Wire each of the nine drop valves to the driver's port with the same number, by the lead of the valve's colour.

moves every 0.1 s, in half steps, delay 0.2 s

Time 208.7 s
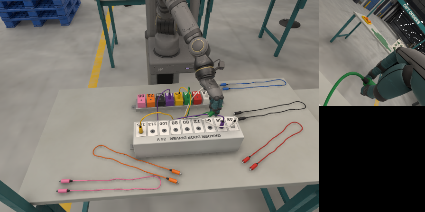C546 R544626365508594467525467409001t509529605i514546605m506538553e502561471

R516508557483456507500e541474543
R516516555486458505500
R514522551486458503500
R513530549488456503500
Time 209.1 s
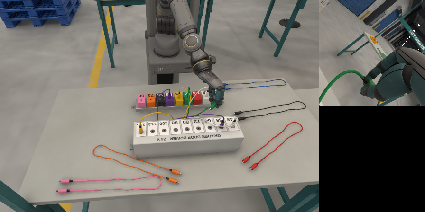C546 R547625373511591461547460421001t510529605i514546605m506538553e508556478

R515534545490454503500
R513538543492454503500
R515540541494452504500
R513542539494452506500
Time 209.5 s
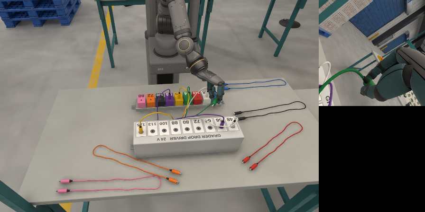C546 R549629380519589458564457437001t510529605i514546605m506538553e507556478

R513544537496452506500
R513544537498450506500
R514544535499450508500
R512544533499450508500
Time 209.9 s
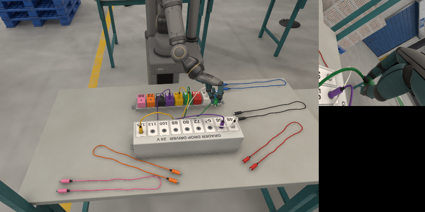C546 R552636386526588461579457457001t510529605i514546605m506538553e505559474

R512544531499450510500
R512544531501450510500
R514544531501450512500
R514544531501450512500
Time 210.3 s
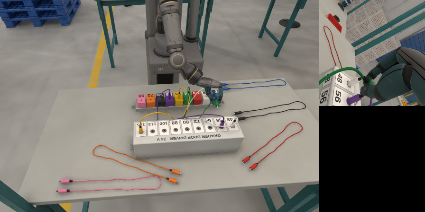C546 R554643391532589468590461480001t510529605i514546605m506538553e504562468

R514544529501450514500
R512544527499450514500
R512544527499450516500
R512542527499450516500
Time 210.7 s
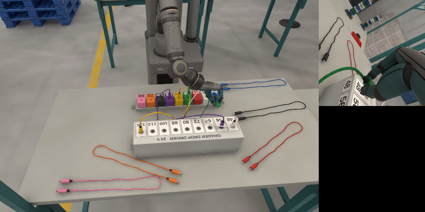C546 R556650396533592477594467504001t510529605i514546605m506538553e505567462

R512542525497450518500
R512542525497450518500
R512544525495450518500
R510544523495450518500
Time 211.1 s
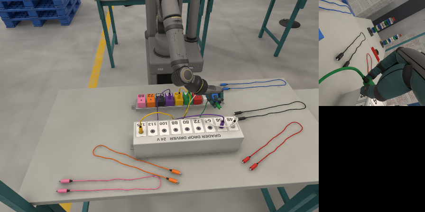C546 R558657401530594485592475530001t510529605i514546605m506538553e508572457

R510544523495452518500
R511546521493452518500t502510497i501491497
R511546521491454517500
R509550519493462514500
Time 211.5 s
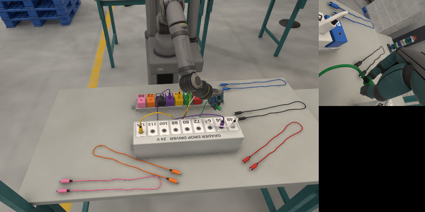C546 R560663404525596489584484551001t510529605i514546605m506538553e511576454

R507548515495474510500
R501536508
R500522504
hold
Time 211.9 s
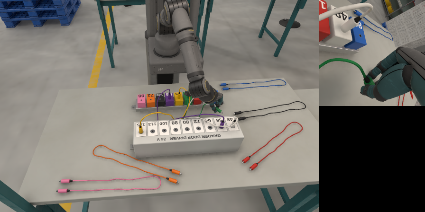C546 R562671407520598490572493569000t510529605i514546606m506538553e516581451

hold
hold
hold
R500518500
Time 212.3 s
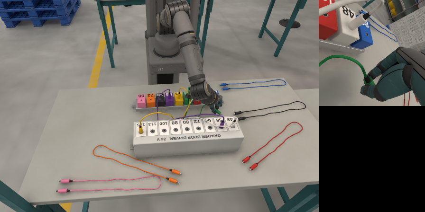C546 R562673407519598490571493570000t510529604i514546606m506538553e516582450

R500536500
R500544500
R498540500t501507498i501493497
R498526502t500502499i500498499
Rt500499500i500501500
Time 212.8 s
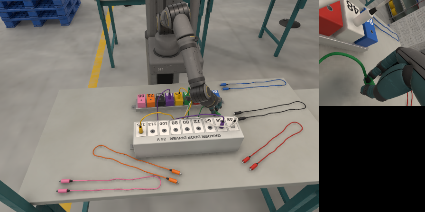C546 R562677407519598490571493570000t510529604i514546606m506538553e516584449

Rt500499500i500502500
Rt500496501i500505501
Rt500496500i499505500
Rt501492500i499508500m500498503
